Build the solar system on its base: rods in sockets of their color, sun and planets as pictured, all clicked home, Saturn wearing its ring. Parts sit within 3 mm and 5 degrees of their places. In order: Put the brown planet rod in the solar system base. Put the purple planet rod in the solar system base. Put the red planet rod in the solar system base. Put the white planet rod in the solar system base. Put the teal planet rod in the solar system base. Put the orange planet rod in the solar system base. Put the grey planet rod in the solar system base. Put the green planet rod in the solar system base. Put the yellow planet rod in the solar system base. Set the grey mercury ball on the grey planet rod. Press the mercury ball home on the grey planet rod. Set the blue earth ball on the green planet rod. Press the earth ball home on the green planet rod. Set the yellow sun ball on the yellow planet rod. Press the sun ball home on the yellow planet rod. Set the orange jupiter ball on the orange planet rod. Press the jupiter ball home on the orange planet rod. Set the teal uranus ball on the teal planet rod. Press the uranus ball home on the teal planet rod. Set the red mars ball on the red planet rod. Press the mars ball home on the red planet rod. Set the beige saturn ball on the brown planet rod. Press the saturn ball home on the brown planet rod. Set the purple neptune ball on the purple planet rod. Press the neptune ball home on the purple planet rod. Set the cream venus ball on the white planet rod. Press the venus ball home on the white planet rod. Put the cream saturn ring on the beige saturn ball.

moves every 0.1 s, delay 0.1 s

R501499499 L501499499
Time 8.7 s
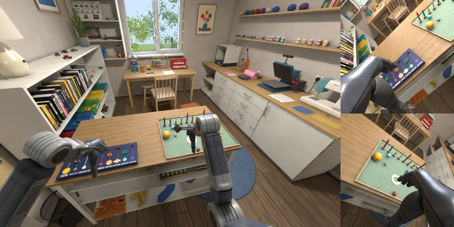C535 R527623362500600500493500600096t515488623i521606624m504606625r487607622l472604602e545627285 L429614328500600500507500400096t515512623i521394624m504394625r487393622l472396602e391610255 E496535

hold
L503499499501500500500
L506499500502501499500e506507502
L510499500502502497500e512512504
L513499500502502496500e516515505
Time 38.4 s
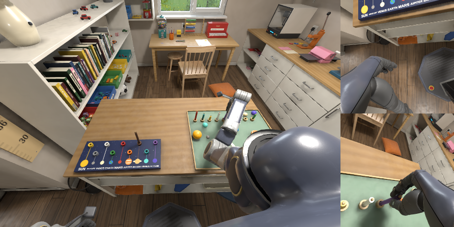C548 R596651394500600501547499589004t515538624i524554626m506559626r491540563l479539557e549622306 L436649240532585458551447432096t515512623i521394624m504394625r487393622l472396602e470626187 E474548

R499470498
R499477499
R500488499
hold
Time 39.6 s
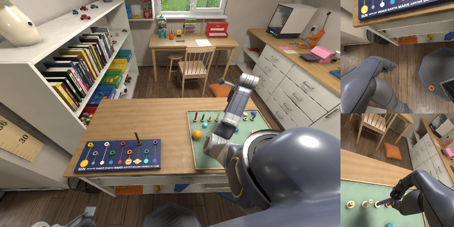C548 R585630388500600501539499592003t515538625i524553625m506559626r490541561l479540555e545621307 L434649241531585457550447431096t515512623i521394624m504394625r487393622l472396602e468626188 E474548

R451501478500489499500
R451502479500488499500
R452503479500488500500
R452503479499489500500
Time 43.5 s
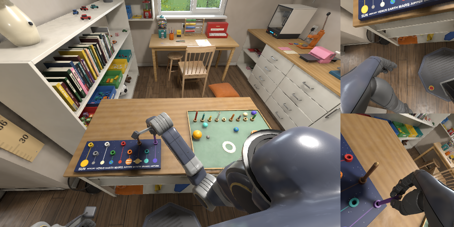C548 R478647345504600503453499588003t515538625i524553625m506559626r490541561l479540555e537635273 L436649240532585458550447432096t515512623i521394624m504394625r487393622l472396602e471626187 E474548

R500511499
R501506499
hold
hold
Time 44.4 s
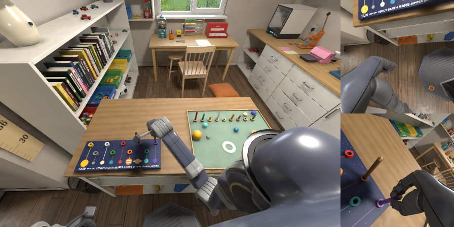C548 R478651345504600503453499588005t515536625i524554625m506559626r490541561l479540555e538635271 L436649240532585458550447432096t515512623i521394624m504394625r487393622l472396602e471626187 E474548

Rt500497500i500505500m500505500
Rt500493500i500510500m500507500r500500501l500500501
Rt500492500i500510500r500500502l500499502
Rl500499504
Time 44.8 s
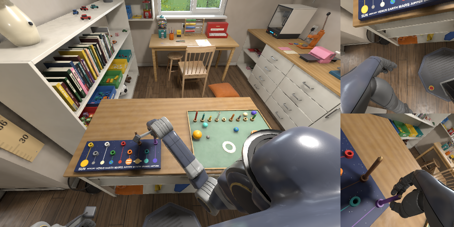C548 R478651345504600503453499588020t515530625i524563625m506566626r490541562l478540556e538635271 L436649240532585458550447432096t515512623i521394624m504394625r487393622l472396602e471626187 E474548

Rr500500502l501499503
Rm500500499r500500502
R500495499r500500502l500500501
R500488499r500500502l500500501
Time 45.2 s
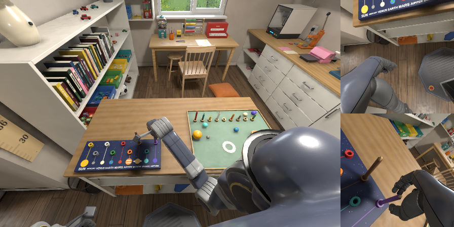C548 R478650345504600503453499588025t515527625i524566625m506567625r490541564l479539559e538635271 L436649240532585458550447432096t515512623i521394624m504394625r487393622l472396602e471626187 E474548

R505479502500501500500
R513472508500503500500r500499501
R524476516500506500500
R535489524499509501500
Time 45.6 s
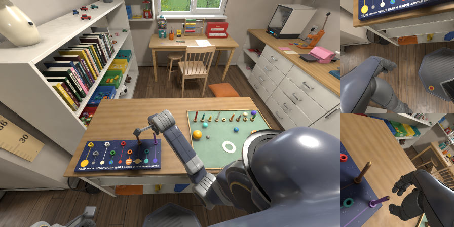C548 R484640349504600503458499591025t515527625i524566625m506567625r490540566l478539560e535634276 L436649240532585458550447432096t515512623i521394624m504394625r487393622l472396602e471626187 E474548

R540498527499510501500t500499500i500501500m500501500
R542500528500510501500
R542500528500510501500i500501500
R541500528500511500500
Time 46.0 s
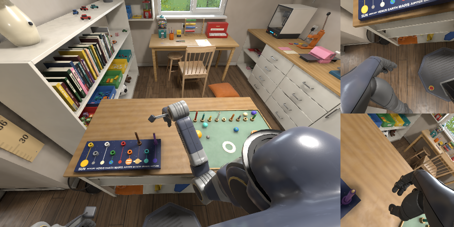C548 R502640362503600501472499596027t514526625i524567625m506568625r490540566l478539560e535633279 L436649240532585458550447432096t515512623i521394624m504394625r487393622l472396602e471626187 E474548

R541500528500511500500
R542500528500511501500
R541500528501510501500
R541500528501510500500
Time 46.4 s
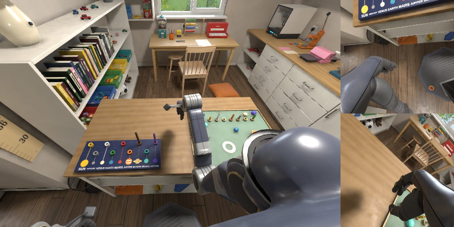C548 R520640375502600501488499599027t514526625i524567625m506568625r490540566l478539560e535632285 L436649240532585458550447432096t515512623i521394624m504394625r487393622l472396602e471626187 E474548

R541500528500511500500
R541500528500511501500
R539502526500510501500
R536506524500509500500
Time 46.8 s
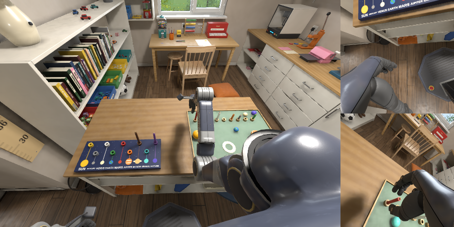C548 R538641388500600500505500600027t514526625i524567625m506568625r490540566l478539560e536628295 L436649240532585458551447432096t515512623i521394624m504394625r487393622l472396602e471626187 E474548

R527510517501507500500
R512514507
R502512500
R499506498
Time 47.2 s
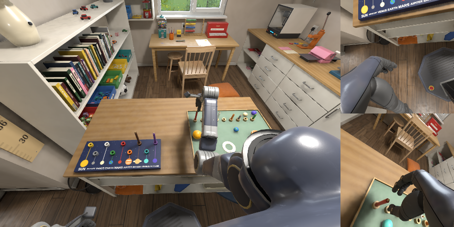C548 R545647392500600500512500599027t514526625i524567625m506568625r490540566l478539560e536628296 L434649241531585457550447431096t515512623i521394624m504394625r487393622l472396602e468626187 E474548

R499500499
hold
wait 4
R499499498
hold
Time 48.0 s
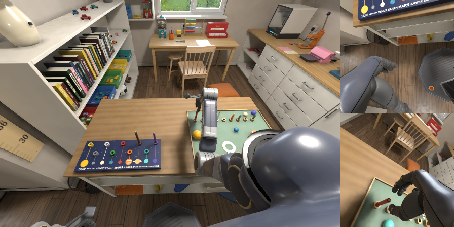C548 R545647392500600501511499599027t514526625i524567625m506568625r490540566l478539560e537628296 L436649240532585458551447432096t515512623i521394624m504394625r487393622l472396602e470626187 E474548

hold
hold
R500506499
R500513500
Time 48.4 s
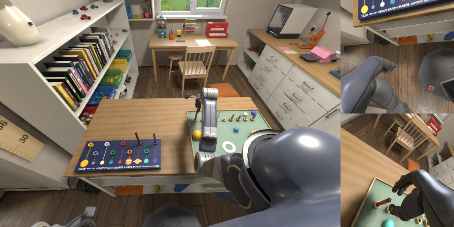C548 R545648392500600500511499599027t514526625i524567625m506568625r490540566l478539560e537628295 L436649240532585458551447432096t515512623i521394624m504394625r487393622l472396602e471626187 E474548

R500517499
R501518499499500500500
R500516499
R500513499
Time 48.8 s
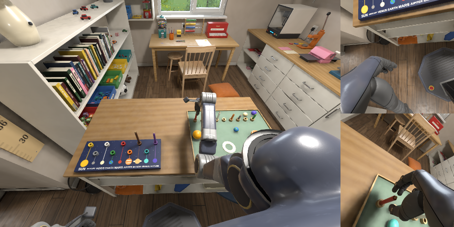C548 R545656392500600499511501599027t514526625i524567625m506568625r490540566l478539560e537629293 L436649240532585458551447432096t515512623i521394624m504394625r487393622l472396602e471626187 E474548

R500507499
hold
hold
Rt501505500i500496500m500497500
Rt501506500i500495500m500496500
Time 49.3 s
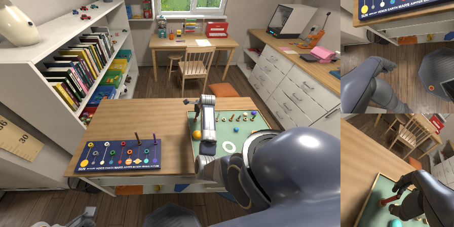C548 R545658393500600500511500599026t515527625i524567625m506568625r490540566l478539560e538629293 L436649240532585458551447432096t515512623i521394624m504394625r487393622l472396602e471626187 E474548

Ri500495500m500496500
Rt500505500i500495500m500496500
Rt500505500i500495500m500496500
Rt500505500i500495500m500496500
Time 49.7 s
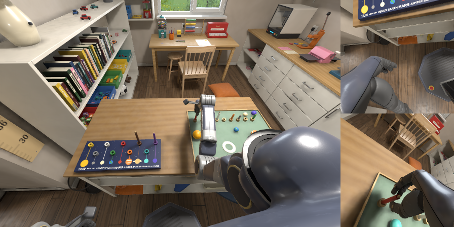C548 R545658392500600500511500599013t515534625i524560625m506562625r490540566l478539560e538629293 L436649240532585458551447432096t515512623i521394624m504394625r487393622l472396602e471626187 E474548

Rt500505500i500495500m500496500
Rt500505500i500495500m500496500
Rt500505500i500494500m500496500
Rt500503499i499498499m500499500
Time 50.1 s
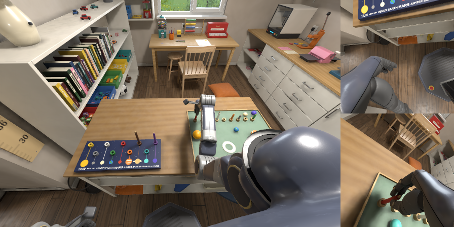C548 R545658393500600500511500599005t515537625i525555626m506559626r490540566l478539560e538629293 L436649240532585458551447432096t515512623i521394624m504394625r487393622l472396602e471626187 E474548

R500499498t500505498i499498499m500499499r500500498l500501498
R500493499i499499499r500500497
R500484499t501507498i499496499m500496499l501500497
R500473499r500501498l501500498
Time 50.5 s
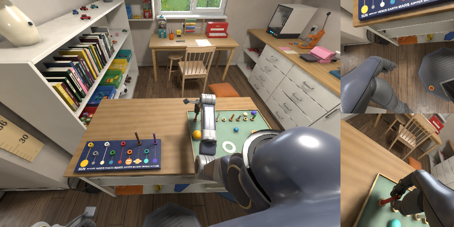C548 R545655392500600500511500599004t515538625i524555626m507559625r490540563l478540557e537629294 L436649240532585458551447432096t515512623i521394624m504394625r487393622l472396602e470626187 E474548

R500467499
R500470499
R500478499r500501498l500501499
R500488499
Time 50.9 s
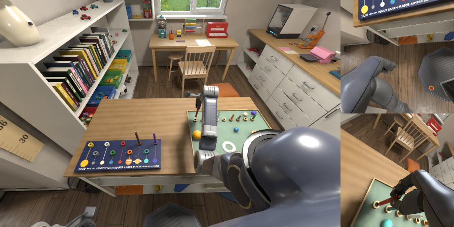C548 R545643392500600500511500599004t515538625i524555626m507558626r490541562l479540556e537627298 L436649240532585458551447432096t515512623i521394624m504394625r487393622l472396602e471626187 E474548

hold
hold
hold
R492499496500498500500
R482498492500496500500
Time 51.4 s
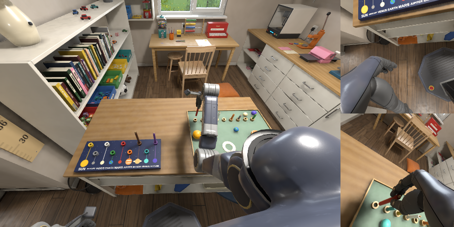C548 R545642392500600500510500599004t515538625i524555626m507558626r490542561l479541555e537627298 L436649240532585458551447432096t515512623i521394624m504394625r487393622l472396602e470626187 E474548

R469498486501494500500
R458498481501491500500
R453497479500490500500
R452497478500489500500
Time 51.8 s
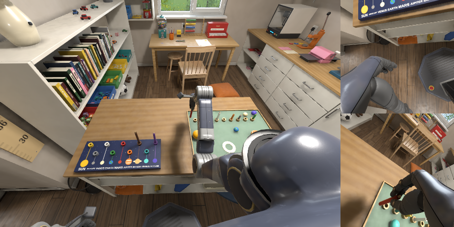C548 R529641386501600500499500600004t515538625i524555626m507558626r490542561l479541555e534629292 L436649240532585458551447432096t515512623i521394624m504394625r487393622l472396602e470626187 E474548

R452498478500489500500
R452498479500489500500
R452498479500490501500
R452498479500490501500
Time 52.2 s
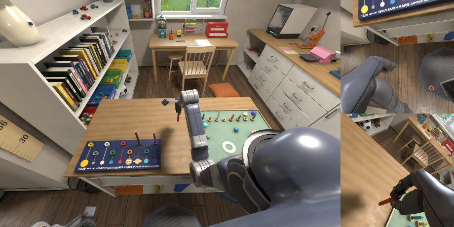C548 R508640376501600501482499598004t515538625i524555626m507558626r490542561l479541555e532631288 L436649240532585458550447432096t515512623i521394624m504394625r487393622l472396602e471626187 E474548

R452497479500489500500
R453497478500489500500m499496498
R453497479500489500500
R452497479500489500500
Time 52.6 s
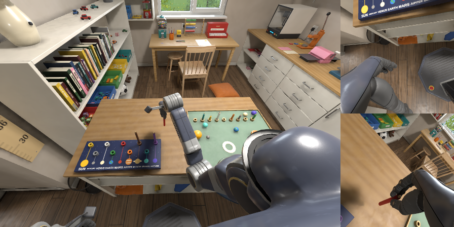C548 R486639367501600501466499594003t515538625i524555626m506558626r490542561l479541555e529630287 L436649240532585458550447432096t515512623i521394624m504394625r487393622l472396602e471626187 E474548

R452497479500490501500
R453498479500490501500
R453498479500489500500
R452497478500489500500
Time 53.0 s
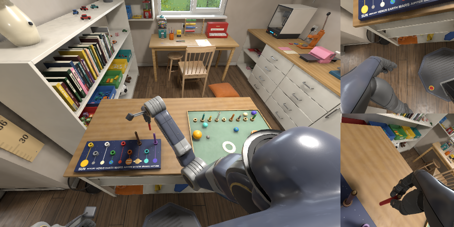C548 R464639358500600501451499587003t515538625i524555626m506558625r490542561l479541555e523628289 L436649240532585458550447432096t515512623i521394624m504394625r487393622l472396602e471626187 E474548

R452497478500489501500
R453497479500489501500
R454497479500490500500
R457498481500490500500
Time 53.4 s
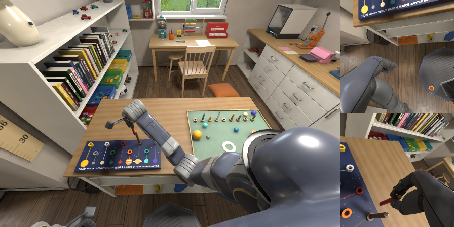C548 R443638348500600501437499578003t515538625i524555626m506558625r490542561l479541555e515624291 L436649240532585458550447432096t515512623i521394624m504394625r487393622l472396602e471626187 E474548

R467498485500492501500
R479498490500495501500
R491499495
hold
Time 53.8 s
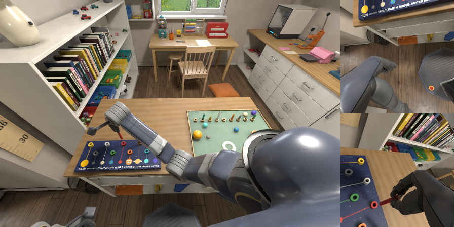C548 R430637343500600501430499571003t515538625i524555626m506558625r490542561l479541555e511622293 L436649240532585458550447432096t515512623i521394624m504394625r487393622l472396602e471626187 E474548

hold
hold
R501499499
R501499499
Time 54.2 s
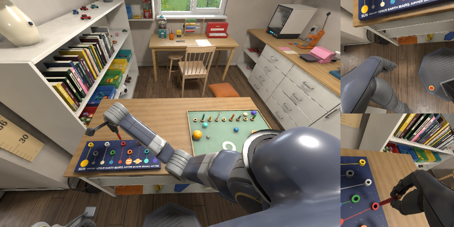C548 R430637343500600501430499571003t515538625i524555626m506558625r490542561l479541555e510622293 L436649240532585458550447432096t515512623i521394624m504394625r487393622l472396602e471626187 E474548

hold
R502500500
hold
Rt500506498
hold
R501503499
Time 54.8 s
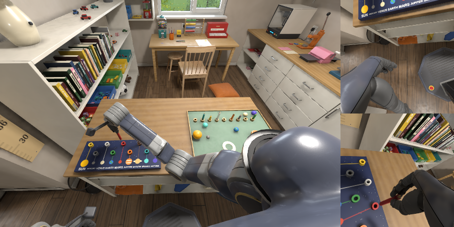C548 R430637343500600501430499571003t515538625i524554626m506558625r490542561l479541555e511622293 L436649240532585458550447432096t515512623i521394624m504394625r487393622l472396602e471626187 E474548

R501510499501500500500
R501518500
R501523499501500501500
R501523499501500501500
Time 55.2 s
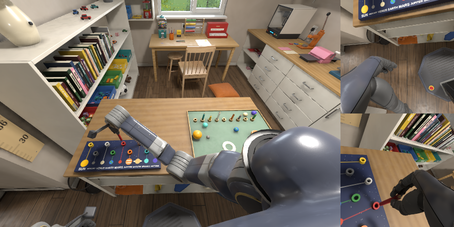C548 R430643343500600502430499571003t515538625i524554626m506558625r490542561l479541555e513624291 L436649240532585458550447432096t515512623i521394624m504394625r487393622l472396602e471626187 E474548

R501519500
R501514500
R501512499
R501509499
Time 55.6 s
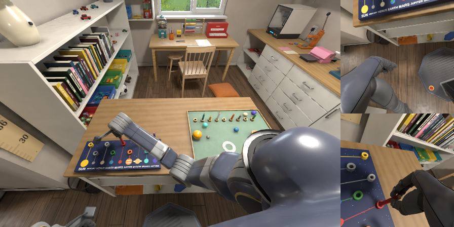C548 R430652343499600502430498571003t515538625i524554626m506558625r490542561l479541555e515625289 L436649240532585458550447432096t515512623i521394624m504394625r487393622l472396602e471626187 E474548

hold
hold
Rt500504499i500498499m500497499
Rt500501500i500499500m500499500
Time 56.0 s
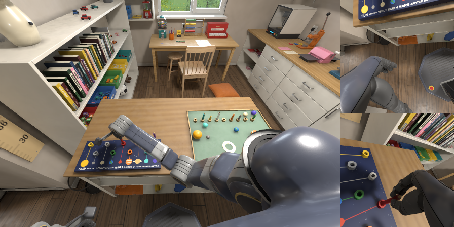C548 R430653343499600503430498571003t515538625i524554626m506558625r490542561l479541555e515626289 L436649240532585458550447432096t515512623i521394624m504394625r487393622l472396602e471626187 E474548

Rt500499500i500501500m500501500
Rt500498500i500502500m500502500
Rt500497500i500504500m500504500
Rt500496500i500505500m500505500
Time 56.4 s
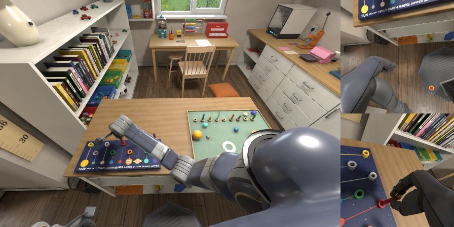C548 R430653343499600502430498571008t515535625i524556626m506560625r490542561l479541555e515626289 L436649240532585458550447432096t515512623i521394624m504394625r487393622l472396602e471626187 E474548

Rt500491500i500511500m500509500r500500502l500500502
Rm500505500r500498503
Rr500498503
Rr500499503l500500501
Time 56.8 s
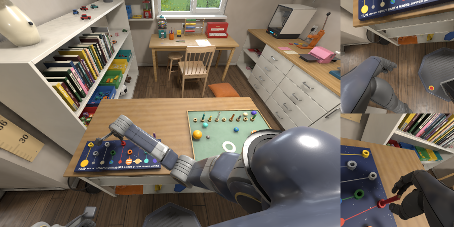C548 R430653343499600503430498571025t514527625i524567626m506567625r490540563l478541557e515626289 L436649240532585458550447432096t515512623i521394624m504394625r487393622l472396602e471626187 E474548

Rl500500501
Rm501500500
R501498499r500500501l500499501
R501491499
R502482500
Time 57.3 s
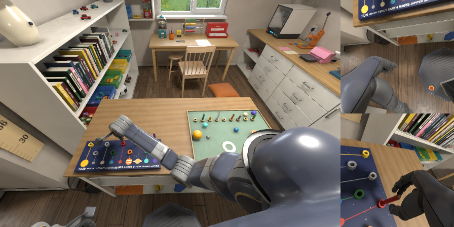C548 R430652343499600503430498571025t514527625i524567626m507567625r490540566l478540559e515625289 L436649240532585458550447432096t515512623i521394624m504394625r487393622l472396602e471626187 E474548

R507469502500501500500l501500501
R515460504500503500500l501500501
R527462508500506500500
R537471511500508500500t501499500m500501500l500499500
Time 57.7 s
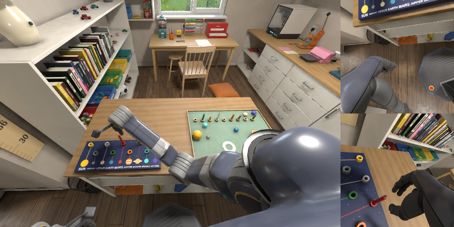C548 R437637345499600503433497575025t514527625i524567626m507567625r490540566l479540559e514624291 L436649240532585458550447432096t515512623i521394624m504394625r487393622l472396602e471626187 E474548

R545485513500509500500
R549496515499510500500
R550502515499511499500
R549504515500511499500
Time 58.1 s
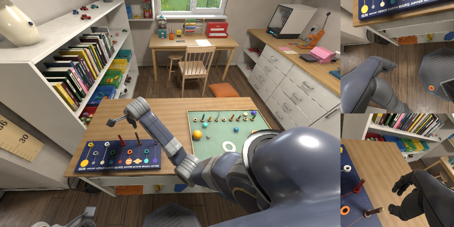C548 R457633352499600502446498584027t515526625i524567626m507568625r490540566l479539559e521628289 L436649240532585458550447432096t515512623i521394624m504394625r487393622l472396602e471626187 E474548

R549504515500511500500
R549504515500511500500
R549504515500511500500
R549504515500510500500
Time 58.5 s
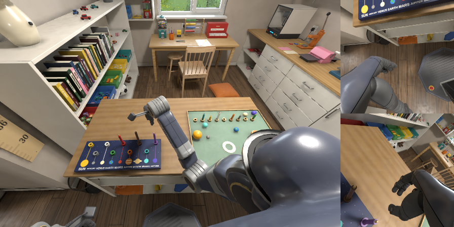C548 R479635359499600502461498592027t515526625i524567626m507568625r490540566l479539559e529631285 L436649240532585458550447432096t515512623i521394624m504394625r487393622l472396602e471626187 E474548

R549504516499510500500
R549504516499511499500
R549504515500511499500
R549504514500511500500
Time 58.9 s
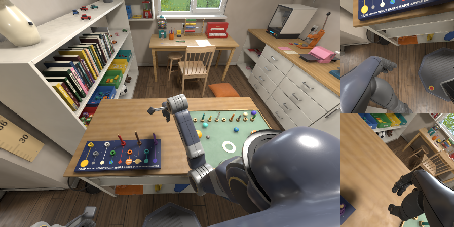C548 R501637366500600501476499597027t515526625i524567626m507568625r490540566l479539559e533632283 L436649240532585458550447432096t515512623i521394624m504394625r487393622l472396602e471626187 E474548

R549503515500511500500
R548504515500510500500
R548504515500510500500
R549503515500511500500
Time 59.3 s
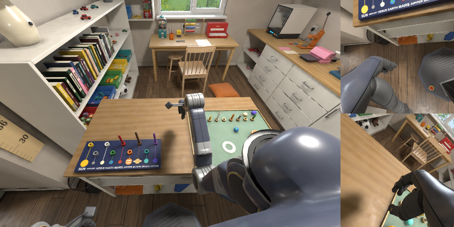C548 R523639374499600501493499600027t515526625i524567626m507568625r490540566l479539559e535632284 L436649240532585458550447432096t515512623i521394624m504394625r487393622l472396602e471626187 E474548

R549503515500511499500
R548504515500511499500
R548504515500511500500
R549503515501511500500
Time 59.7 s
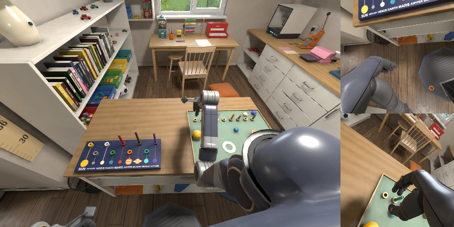C548 R545641381500600500510500600027t515526625i524567626m507568625r490540566l479539559e537631289 L436649240532585458551447432096t515512623i521394624m504394625r487393622l472396602e470626187 E474548

R549504514501510500500
R549504515500510500500
R548503515500511499500
R548504514500511499500
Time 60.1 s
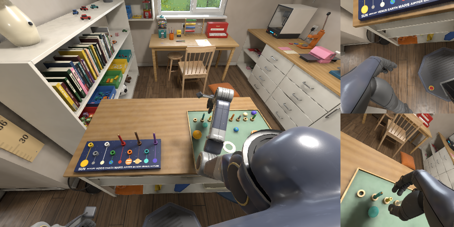C548 R567643388500600500526500597027t515526625i524567626m507568625r490540566l479539559e540627297 L436649240532585458551447432096t515512623i521394624m504394625r487393622l472396602e470626187 E474548

R545508514500510500500
R540511512501509500500
R525514507501506499500
R510515502
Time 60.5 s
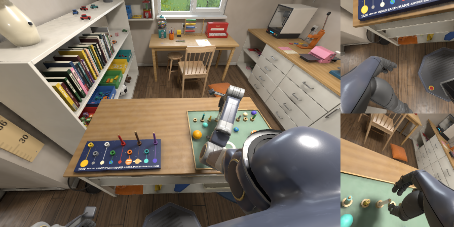C548 R583648394500600500538500592027t515526625i524567626m507568625r490540566l479539559e544624303 L436649240532585458551447432096t515512623i521394624m504394625r487393622l472396602e470626187 E474548

R501509499
hold
hold
hold
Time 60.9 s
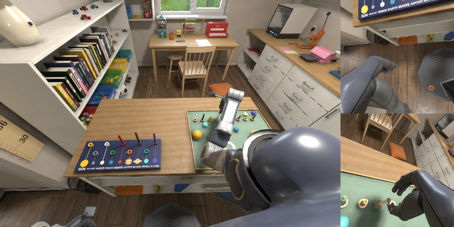C548 R584651394500600500538500592027t515526625i524567626m507568625r490540566l479539559e544625302 L436649240532585458551447432096t515512623i521394624m504394625r487393622l472396602e470626187 E474548

hold
R500499499
hold
R499499499
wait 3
R500506498500501500500
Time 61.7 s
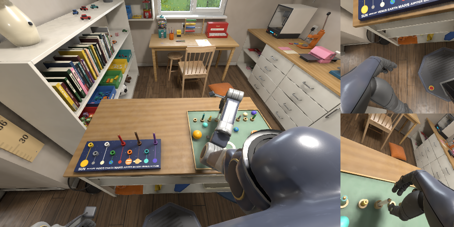C548 R584651394500600500538499592027t515526625i524567626m507568625r490540566l479539559e544625302 L436649240532585458551447432096t515512623i521394624m504394625r487393622l472396602e470626187 E474548

R499513498
R499517498
R500517499500500500500
R500516499
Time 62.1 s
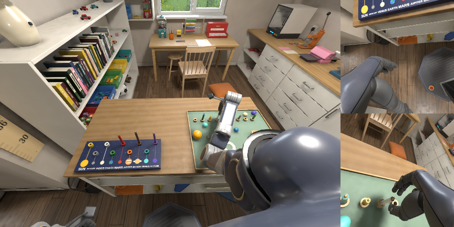C548 R583657394500600500539500592027t515526625i524567626m507568625r490540566l479539559e544626300 L436649240532585458551447432096t515512623i521394624m504394625r487393622l472396602e470626187 E474548

R499513498
R499507498
hold
R500498499500500500500
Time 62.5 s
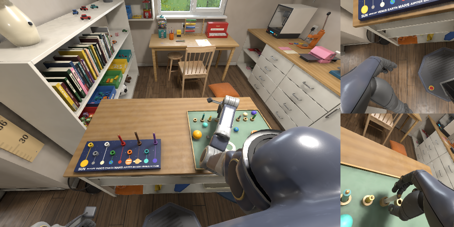C548 R583662393500600500539500592027t515526625i524567626m507568625r490540566l479539559e544626299 L436649240532585458551447432096t515512623i521394624m504394625r487393622l472396602e470626187 E474548

Rt500506500i500495500m500495500
Ri500494500
Rt500506500i499494500m500495500
Rt500506500i499493500m500494500
